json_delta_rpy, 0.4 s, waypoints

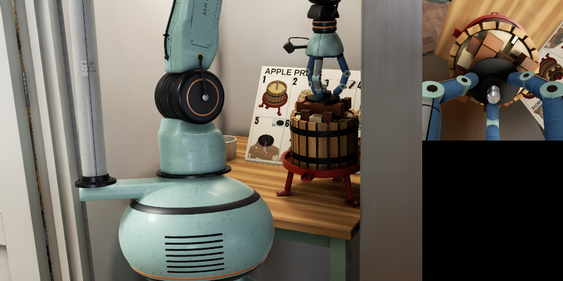R 208 -333 998, -1 1 -100, 88 -47 -2, 45, tips 0 -30 147, 27 16 147, -26 15 147. Base. Camera -1533 -68 1423, 95 2 -30, 0 -100 -6

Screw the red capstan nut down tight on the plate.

{"arm": {"position": {"x": 0.0, "y": 0.0, "z": 2.0}, "rotation": {"roll": -0.3, "pitch": 0.0, "yaw": 0.0}, "thumb": {"thumb_x": 0.0, "thumb_y": -0.5, "thumb_z": 0.0}, "index": {"index_x": -1.1, "index_y": -1.1, "index_z": 0.0}, "middle": {"middle_x": -0.5, "middle_y": 0.4, "middle_z": 0.0}}, "base": {"forward": -0.7, "left": -0.1, "turn_left": 0.0}}
